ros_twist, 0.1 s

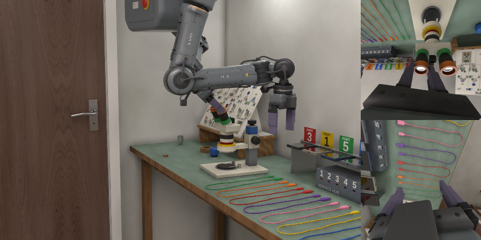R 269 -380 247, 0 0 -100, -96 -27 0, 94. L 238 -43 279, 69 -18 -70, 35 93 11, 36. Base. Camera -783 -1559 528, 48 86 -16, 88 -48 0

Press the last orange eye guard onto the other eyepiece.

right_twist: {linear: {x: 0.000, y: 0.000, z: 0.000}, angular: {x: 0.00, y: 0.00, z: 0.00}}
right_gripper: {position: 0.094}
left_twist: {linear: {x: -0.008, y: 0.005, z: 0.040}, angular: {x: 0.00, y: 0.00, z: 0.00}}
left_gripper: {position: 0.000}
cmd_vel: {linear: {x: 0.000, y: 0.000}, angular: {z: 0.00}}
